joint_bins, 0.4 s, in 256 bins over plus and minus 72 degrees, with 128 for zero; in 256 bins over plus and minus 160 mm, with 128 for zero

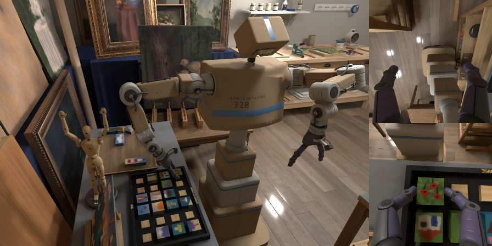R joints -5 93 -72 115 -9 11 96, 75 -380 780, 0 53 -85, 100 0 0, 49, tips 0 -33 146, 0 33 147. L joints 110 7 -101 88 -83 20 -100, 395 104 1023, 0 0 -100, 0 -100 0, 126, tips 0 75 146, 0 -74 147. Torso joints 535. Base. Camera 1009 -596 1648, -83 23 -50, 25 97 2

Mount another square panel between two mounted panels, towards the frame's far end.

124 141 119 140 142 124 127 106 128 128 128 128 128 128 128 128 128 128 128 128 128 255 128 128 128 128 128 128 128 128 128 128
